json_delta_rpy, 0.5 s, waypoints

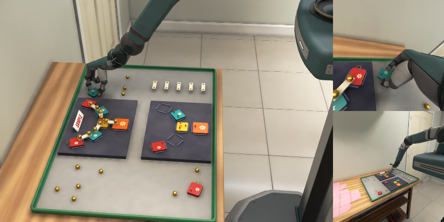R 756 -96 23, 20 29 -94, 82 -58 0, 19, tips 14 22 124, 15 68 125, 6 44 72. Base. Camera 392 1045 945, 8 -75 -66, -100 -10 -1

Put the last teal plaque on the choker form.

{"arm": {"position": {"x": -1.5, "y": -1.5, "z": -3.0}, "rotation": {"roll": 17.0, "pitch": -12.1, "yaw": -18.5}, "grip": 0.03, "thumb": {"thumb_x": 1.7, "thumb_y": 6.3, "thumb_z": 0.0}, "index": {"index_x": 0.1, "index_y": -3.8, "index_z": -0.7}, "middle": {"middle_x": 0.0, "middle_y": 0.0, "middle_z": -2.9}}}
